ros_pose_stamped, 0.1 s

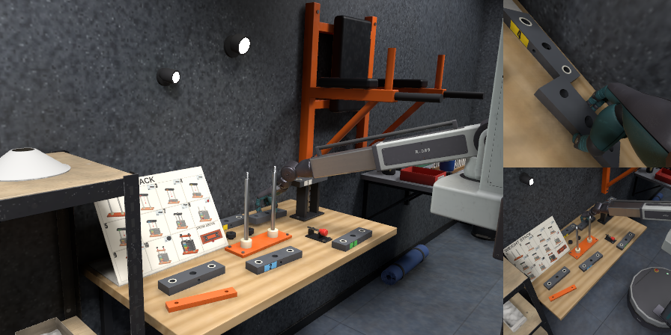R 774 294 26, 1 -8 -100, 96 29 -1, 49, tips 16 17 122, 24 82 123, 7 79 123, -8 28 66, -17 31 58. Base. Camera -484 1373 586, 77 -61 -21, -62 -79 2
pose: {position: {x: 0.7738, y: 0.2944, z: 0.0255}, orientation: {x: 0.596, y: 0.802, z: -0.028, w: 0.030}}
gripper: {position: 0.0489}
thumb: {thumb_x: 0.0157, thumb_y: 0.0166, thumb_z: 0.1221}
index: {index_x: 0.0236, index_y: 0.0821, index_z: 0.1229}
middle: {middle_x: 0.0072, middle_y: 0.0790, middle_z: 0.1227}
ring: {ring_x: -0.0080, ring_y: 0.0284, ring_z: 0.0659}
little: {little_x: -0.0169, little_y: 0.0306, little_z: 0.0575}
base: {forward: 0.0000, left: 0.0000, turn_left: 0.000}

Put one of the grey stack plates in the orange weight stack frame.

pose: {position: {x: 0.7737, y: 0.2945, z: 0.0383}, orientation: {x: 0.595, y: 0.802, z: -0.028, w: 0.032}}
gripper: {position: 0.0338}
thumb: {thumb_x: 0.0179, thumb_y: 0.0481, thumb_z: 0.1119}
index: {index_x: 0.0225, index_y: 0.0642, index_z: 0.1208}
middle: {middle_x: 0.0062, middle_y: 0.0621, middle_z: 0.1178}
ring: {ring_x: -0.0081, ring_y: 0.0284, ring_z: 0.0643}
little: {little_x: -0.0163, little_y: 0.0301, little_z: 0.0584}
